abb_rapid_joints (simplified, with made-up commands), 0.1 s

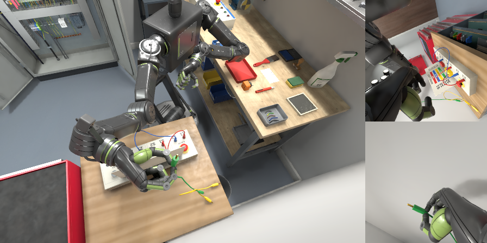R joints 77 53 29 58 59 -92 43, 492 -609 494, 65 75 -11, 75 -66 1, 0, tips 18 37 106, 19 55 108, 7 45 63, -10 42 56, -22 42 51. L joints 64 6 -81 133 21 -55 -29, 266 -209 214, 71 -63 -31, 66 75 1, 15, tips 18 -25 106, 17 -68 108, 6 -43 74, -10 -40 66, -22 -40 59. Torso joints 468. Base. Camera 556 -703 894, -27 42 -87, 81 59 4
T_ROB_R: MoveAbsJ [76.9,52.9,28.6,58.2,58.9,-92.0,42.5], v10, fine, tool0;
T_ROB_R: g_MoveTo 0.0;
T_ROB_R: Set_thumb [17.6,36.9,105.9];
T_ROB_R: Set_index [18.7,55.3,107.9];
T_ROB_R: Set_middle [6.7,45.2,63.0];
T_ROB_R: Set_ring [-9.7,42.0,56.1];
T_ROB_R: Set_little [-21.8,41.7,50.6];
T_ROB_L: MoveAbsJ [64.1,6.4,-81.5,133.4,21.0,-54.7,-29.1], v10, fine, tool0;
T_ROB_L: g_MoveTo 15.1;
T_ROB_L: Set_thumb [17.5,-25.4,106.2];
T_ROB_L: Set_index [17.1,-67.7,107.8];
T_ROB_L: Set_middle [6.5,-43.3,74.3];
T_ROB_L: Set_ring [-10.3,-40.2,66.1];
T_ROB_L: Set_little [-21.8,-39.6,59.3];
Set_torso [467.6];
Set_base [0.0,0.0,0.0];

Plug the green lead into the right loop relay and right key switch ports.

T_ROB_R: MoveAbsJ [76.8,53.3,28.7,58.0,58.9,-92.0,42.4], v30, fine, tool0;
T_ROB_R: Set_thumb [17.8,41.6,103.6];
T_ROB_R: Set_index [19.3,50.5,105.6];
T_ROB_R: Set_middle [6.8,44.5,62.6];
T_ROB_R: Set_ring [-9.8,41.4,56.8];
T_ROB_R: Set_little [-21.5,41.8,50.5];
T_ROB_L: Set_thumb [17.5,-25.4,106.0];
T_ROB_L: Set_index [17.0,-68.1,107.5];
T_ROB_L: Set_middle [6.5,-43.3,74.5];
T_ROB_L: Set_ring [-10.3,-40.4,65.5];
T_ROB_L: Set_little [-21.6,-39.6,59.3];
Set_base [-0.1,-0.2,0.0];
